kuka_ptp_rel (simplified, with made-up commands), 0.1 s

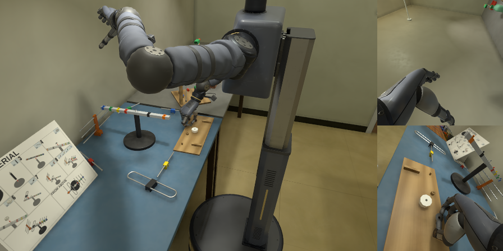R joints 7 49 -55 112 39 -38 -9, 327 -135 12, 0 0 -100, 50 87 0, 8, tips 18 30 107, 18 62 108, 6 44 65, -9 41 58, -21 41 53. L joints 117 70 -101 127 56 -26 10, 548 165 545, 79 -11 -61, -26 84 -48, 96, tips 15 12 123, 21 -106 124, 4 -106 125, -13 -107 122, -28 -104 102. Torso joints 830. Camera -51 993 792, 27 -79 -55, -95 -32 0

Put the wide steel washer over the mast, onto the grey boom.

R: PTP_REL {A1 1.19, A2 -0.02, A3 0.56, A4 1.99, A5 0.37, A6 -2.59, A7 1.09}
R: GRIP(0.0)
L: PTP_REL {A1 -0.03, A2 -0.01, A3 -0.05, A4 -0.09, A5 0.05, A6 0.09, A7 -0.08}
